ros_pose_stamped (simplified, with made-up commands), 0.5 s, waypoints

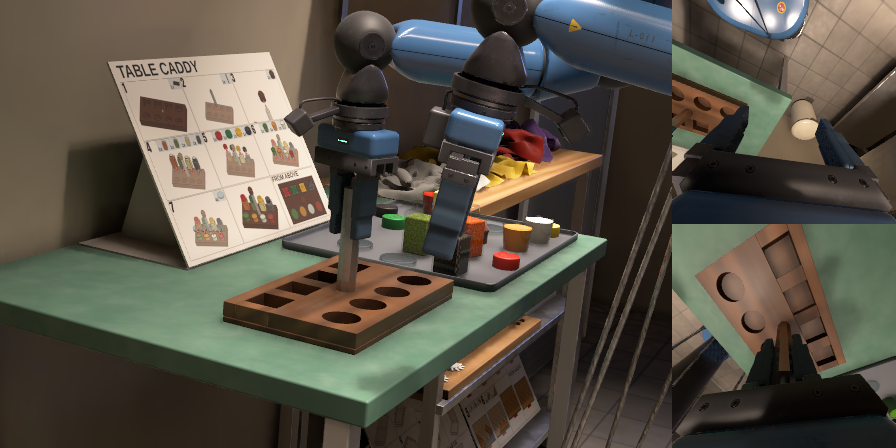R 436 1 108, 0 -1 -100, 90 -43 0, 25. L 267 238 174, 17 3 -98, -12 99 0, 94. Base. Camera 46 1284 422, 30 -93 -23, -94 -32 8
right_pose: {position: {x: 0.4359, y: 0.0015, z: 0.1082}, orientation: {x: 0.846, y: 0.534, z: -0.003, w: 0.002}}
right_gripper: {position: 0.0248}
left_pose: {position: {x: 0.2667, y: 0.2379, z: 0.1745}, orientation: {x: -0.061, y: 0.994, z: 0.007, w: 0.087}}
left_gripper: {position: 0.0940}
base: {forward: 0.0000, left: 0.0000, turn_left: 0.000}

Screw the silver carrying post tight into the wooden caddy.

right_pose: {position: {x: 0.4359, y: 0.0008, z: 0.1048}, orientation: {x: 0.936, y: 0.353, z: -0.004, w: 0.002}}
right_gripper: {position: 0.0398}
left_pose: {position: {x: 0.2671, y: 0.2382, z: 0.1744}, orientation: {x: -0.061, y: 0.994, z: 0.007, w: 0.087}}
base: {forward: 0.0000, left: 0.0002, turn_left: 0.000}
